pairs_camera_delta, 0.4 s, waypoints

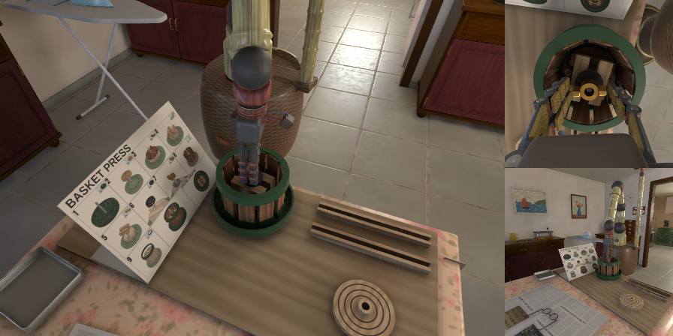R 0 -2 788, 0 69 72, 23 -71 67, 65. Base. Camera 1519, 0 -70 -71

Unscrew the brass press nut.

position x=+0 y=+0 z=+1 rotation rx=+0.1 ry=+0.0 rz=+0.0 grip=-19 | base forward=+0 left=+0 turn_left=+0.0
